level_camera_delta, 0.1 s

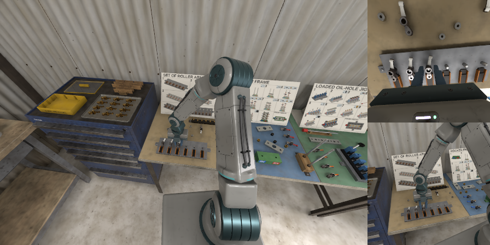R -32 717 473, 0 100 0, 99 0 -14, 26. Base. Head -4 48. Camera 756, 0 74 67, 100 0 0

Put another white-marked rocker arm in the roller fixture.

R496486517500496500500 B500500500
